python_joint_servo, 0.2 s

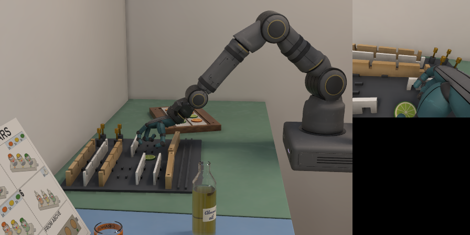R joints -21 40 -8 100 -2 -8 56, 613 157 889, 25 49 -83, 90 -44 0, 35, tips 13 7 93, 12 72 94, 5 37 62. Torso joints 551. Base. Camera 357 1613 1370, 11 -96 -25, -99 -11 -1
arm.servo_j([-0.358, 0.690, -0.143, 1.749, -0.031, -0.135, 0.981])
arm.gripper.move(0.035)
arm.move_thumb(0.013, 0.007, 0.093)
arm.move_index(0.012, 0.072, 0.094)
arm.move_middle(0.005, 0.037, 0.062)
torso.move(0.551)
base.move(0.000, 0.000, 0.000)

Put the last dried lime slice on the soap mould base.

arm.servo_j([-0.377, 0.721, -0.156, 1.740, -0.013, -0.157, 0.982])
